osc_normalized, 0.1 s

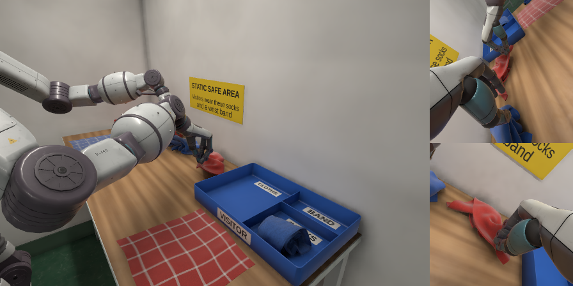R 739 -157 82, 5 0 -100, 100 -5 5, 0, tips 22 55 153, 32 64 155, 7 56 152. L 756 94 137, 17 0 -99, -19 98 -3, 41, tips 21 -27 153, 30 -88 155, 6 -88 155. Base. Camera 298 -887 477, 54 76 -36, 82 -57 1

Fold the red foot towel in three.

[-0.014, 0.001, 0.018, -0.003, -0.006, 0.014, 1.00, 0.000, 0.000, 0.000, 0.000, 0.000, 0.000, 0.000, 0.000, 0.000, 0.000, 0.000, 0.000, 0.000, 0.000, 0.000, 0.32, 0.000, 0.000, 0.000, 0.000, 0.000, 0.000, 0.000, 0.000, 0.000, 0.000, 0.000, 0.000]
